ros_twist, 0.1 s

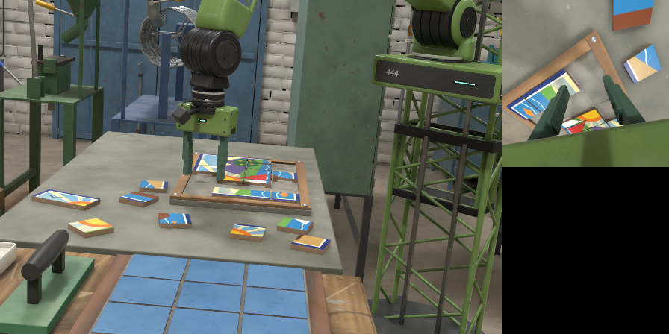R 881 -65 37, -1 0 -100, 36 -93 -1, 60. Base. Camera 1869 878 391, -75 -62 -24, -65 75 8

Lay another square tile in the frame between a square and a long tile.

twist: {linear: {x: 0.288, y: 0.029, z: -0.002}, angular: {x: -0.03, y: -0.02, z: -0.46}}
gripper: {position: 0.060}
cmd_vel: {linear: {x: 0.000, y: 0.000}, angular: {z: 0.00}}
